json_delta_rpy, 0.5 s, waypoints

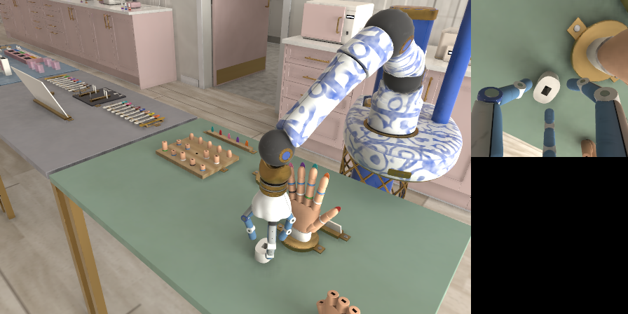R 547 -243 45, -1 -1 -100, 17 99 -1, 64, tips 0 -40 147, 35 20 146, -34 20 147. Base. Camera 1162 -100 622, -82 -31 -49, -36 93 2

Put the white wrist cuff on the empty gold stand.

{"arm": {"position": {"x": 1.1, "y": -0.5, "z": -23.1}, "rotation": {"roll": -0.1, "pitch": 0.0, "yaw": 0.0}, "thumb": {"thumb_x": 0.0, "thumb_y": 0.0, "thumb_z": 0.5}, "index": {"index_x": -0.1, "index_y": 0.0, "index_z": -0.5}, "middle": {"middle_x": -0.9, "middle_y": -0.1, "middle_z": 0.3}}}
